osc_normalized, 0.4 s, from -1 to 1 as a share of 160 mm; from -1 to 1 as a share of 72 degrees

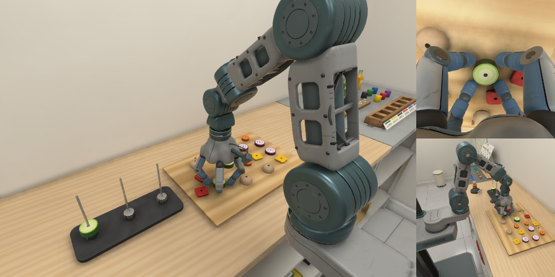R 527 -23 32, 0 0 -100, 65 76 0, 48, tips 0 -34 157, 34 0 157, 0 33 157, -34 0 157. Base. Camera 115 343 516, 67 -53 -52, -62 -78 -1

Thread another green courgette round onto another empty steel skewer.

[0.001, 0.000, 0.025, 0.000, 0.000, 0.000, 0.47, 0.000, 0.030, -0.002, -0.032, 0.000, -0.003, 0.000, -0.029, -0.002, 0.036, 0.000, -0.001, 0.000, 0.000, 0.000]
